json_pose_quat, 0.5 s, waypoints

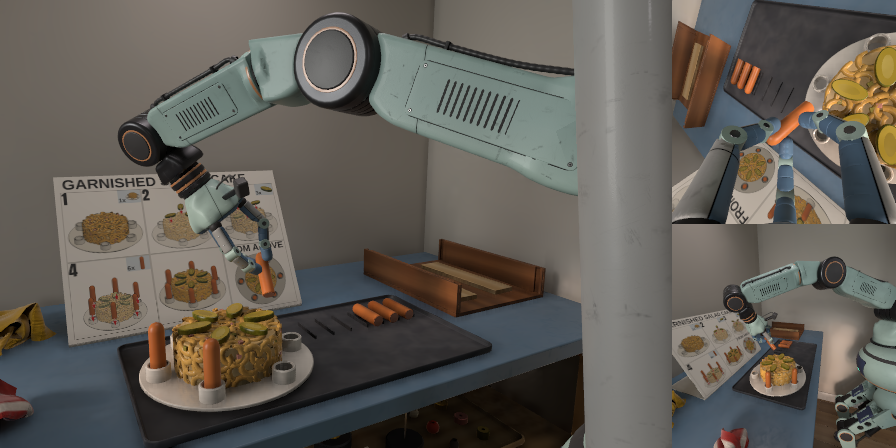R 527 194 143, -19 -58 -79, 6 80 -60, 24, tips 0 -13 148, 24 14 146, -15 11 146. Base. Camera -219 473 352, 85 -49 -19, -49 -87 1
{"arm": {"position": [0.527, 0.194, 0.143], "rotation": [0.081, -0.059, -0.944, 0.314], "gripper": 0.024, "thumb": [0.000, -0.013, 0.148], "index": [0.024, 0.014, 0.146], "middle": [-0.015, 0.011, 0.146]}, "base": [0.000, 0.000, 0.000]}

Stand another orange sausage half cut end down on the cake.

{"arm": {"position": [0.526, 0.288, 0.161], "rotation": [-0.210, -0.265, -0.869, 0.362], "gripper": 0.009, "thumb": [0.000, -0.008, 0.146], "middle": [-0.010, 0.004, 0.143]}}
